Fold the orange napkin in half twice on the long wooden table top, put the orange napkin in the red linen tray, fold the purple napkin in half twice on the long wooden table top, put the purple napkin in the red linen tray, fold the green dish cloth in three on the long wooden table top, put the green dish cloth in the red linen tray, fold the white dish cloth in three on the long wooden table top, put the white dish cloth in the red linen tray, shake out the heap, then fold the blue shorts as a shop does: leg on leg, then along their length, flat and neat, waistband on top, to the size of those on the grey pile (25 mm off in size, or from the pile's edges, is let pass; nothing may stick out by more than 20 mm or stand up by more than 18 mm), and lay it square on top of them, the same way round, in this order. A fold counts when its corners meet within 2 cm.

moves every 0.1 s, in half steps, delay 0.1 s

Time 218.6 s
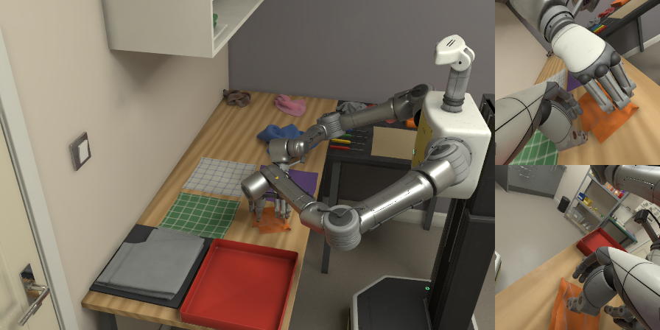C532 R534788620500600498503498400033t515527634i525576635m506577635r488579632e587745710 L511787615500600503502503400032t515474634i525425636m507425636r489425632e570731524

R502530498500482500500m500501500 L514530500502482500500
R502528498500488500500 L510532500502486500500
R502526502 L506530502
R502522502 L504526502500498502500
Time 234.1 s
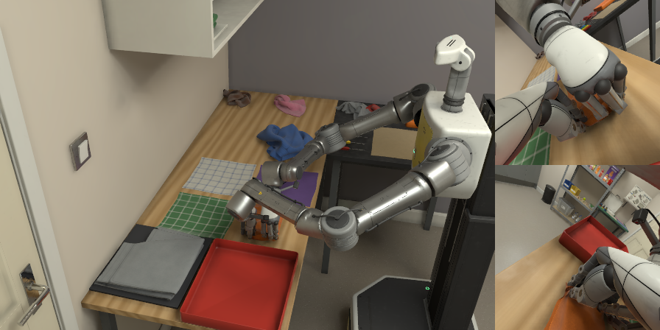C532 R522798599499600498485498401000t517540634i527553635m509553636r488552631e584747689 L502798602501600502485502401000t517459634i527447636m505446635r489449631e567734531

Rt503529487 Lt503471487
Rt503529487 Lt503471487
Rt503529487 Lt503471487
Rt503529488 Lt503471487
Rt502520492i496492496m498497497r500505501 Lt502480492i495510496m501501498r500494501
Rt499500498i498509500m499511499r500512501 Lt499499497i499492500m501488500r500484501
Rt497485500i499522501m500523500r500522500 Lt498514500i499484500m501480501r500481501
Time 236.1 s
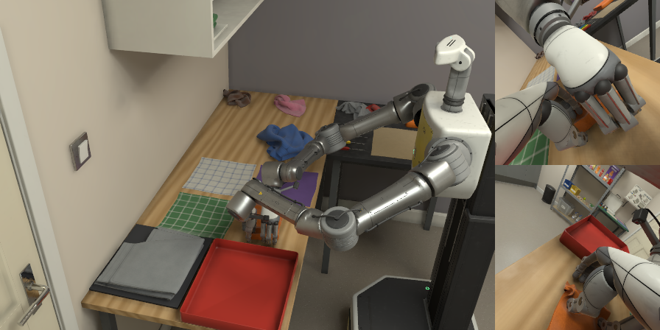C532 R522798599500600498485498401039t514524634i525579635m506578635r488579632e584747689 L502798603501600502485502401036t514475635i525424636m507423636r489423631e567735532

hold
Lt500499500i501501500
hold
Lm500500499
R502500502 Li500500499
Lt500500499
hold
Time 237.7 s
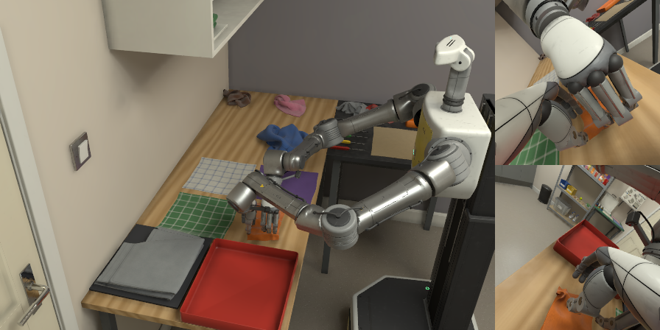C532 R523784602499600498479498402040t514523634i525579635m506578635r488579632e582741697 L502787603501600502489502401036t514475634i524424636m507423636r489423631e567728527

R514456556500510498500 L500452514500488500500
R516460564500510498500 L500452516500490500500
R514466568500510500500 L500456518500490500500
R514474566500508500500 L500460518500490500500
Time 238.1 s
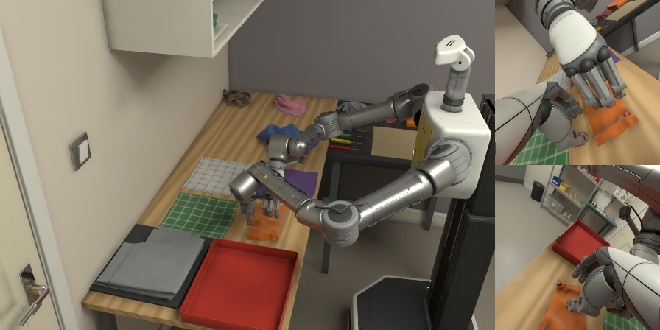C532 R526775614499600498472498404040t514523634i525579635m506578635r488579632e585740709 L501777606501600502497502400036t514475635i524424636m507423636r489423631e566724526

R512482554500506498500 L500470514500492500500
R510488540500504498500 L502478510
R506494522 L502488504500498500500
L502496502
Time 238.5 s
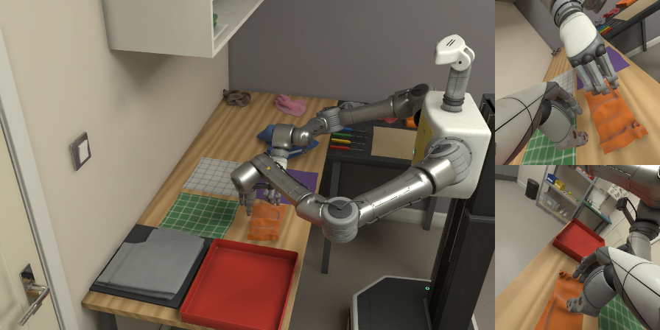C532 R528772624499600498468498405040t514523634i525579635m506578635r488579632e587740717 L501772608501600502502502400036t514475635i524424636m507423636r489423631e566722526

hold
hold
hold
hold
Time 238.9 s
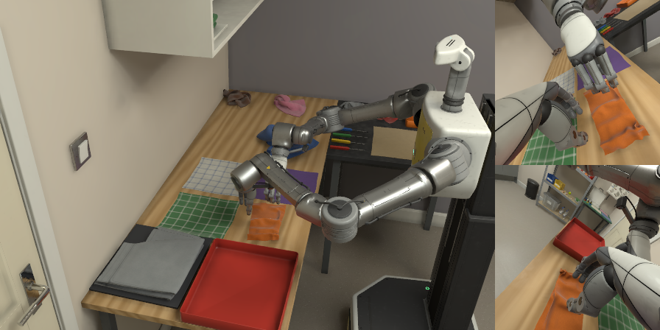C532 R528772624499600498468498405040t514523634i525579635m506578635r488579632e587740717 L501772608501600502502502400036t514475635i524424636m507423636r489423631e566722527

R504498504
R502498504 L504496504
hold
hold
hold
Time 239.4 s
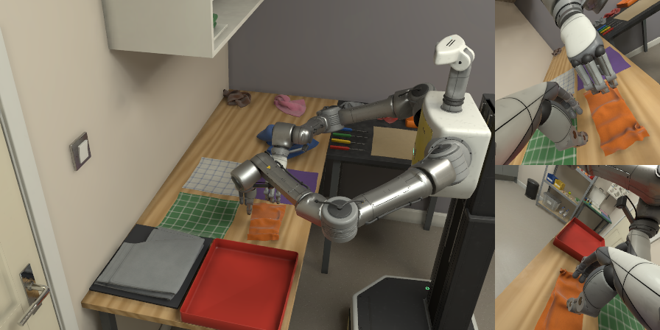C532 R528772625500600498468498405040t514523634i525579635m506578635r488579632e587740717 L501772609501600502502502400036t514475635i524424636m507423636r489423631e566722527

R504498508500506500500t500498500i500502500m500502500r500502500 L502498496500496500500t500501500i500499500m500499500r500499500
R504498518500512500500t499495500i500506500m500506500r500506500 L504498490500490500500t499504500i500495500m500496500r500495500
R506500530500516500500t499491500i500509500m500509500r500509500 L506500484500482502500t499508500i500492500m500492500r500492500
R506500536500520500500t499493500 L508500482500476502500t498510500i500490500m500490500r500490500
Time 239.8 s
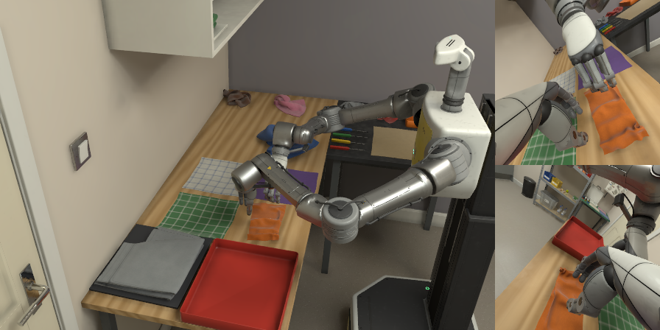C532 R528772627500600498463498407047t513520634i525582635m506582635r488583632e589741720 L501772607501600502507502400041t514477635i524421636m507421636r489420631e567722523

R506500542500526500500 L508502478500472500500t498511500i500490500m500489500r500490500
R506502542500528500500 L508502476500470500500t498511500i500489500m500489500r500489500e518496468
R504504542500530500500 L510502478500470500500t498510499i500490499m500490499r500490500
R504504540500530500500 L510504478500470500500
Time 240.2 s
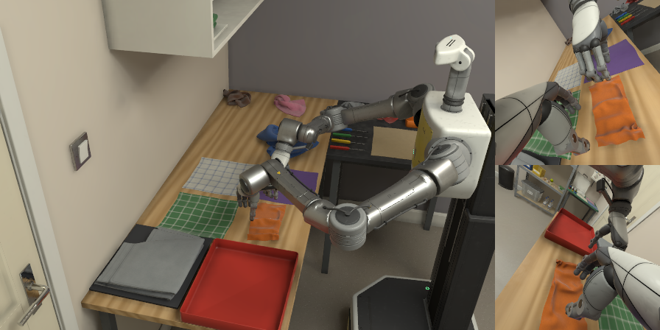C532 R529772635499600498446498416057t513514634i525588635m506588635r488588632e594744726 L502773602500600501528501404068t512491635i524407636m507407636r489406631e572722516

R504506538500530500500 L510506480500470500500i500497500m500497500
R504506534500528500500 L510506484500468500500
R502506530502528500500 L510506488500468500500
R502506526502528500500 L510506490500470502500
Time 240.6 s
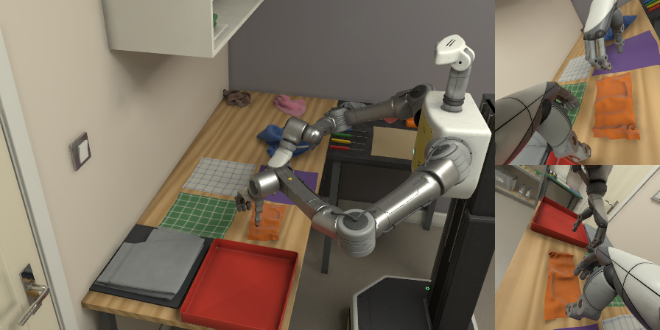C532 R529774643499600498429498430057t513514634i525588635m506588635r488588632e599748730 L504774598500600502550501413077t511495634i525402636m507402635r489402631e576723510

R502508520500530500500 L512506492500470502500
R500506516500530502500 L512506496500470500500
R500506512500528502500 L514508500498470500500
R498508508502528500500 L514508502498468500500
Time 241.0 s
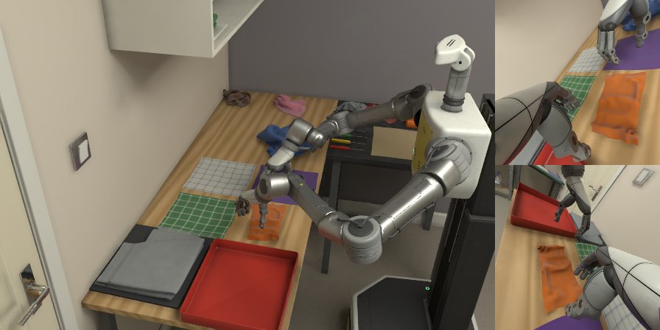C532 R529775647498600498415498447057t513514634i525588635m506588635r488588632e601752730 L506776596500600502568501427077t511495634i524402636m507402635r489402631e579727508

R498508506502530500500 L516508502500468500500
R498510506500530500500 L516508502500470500500
R500510506500528500500 L516510504500470500500
R498512504500528500500 L516510506500470500500
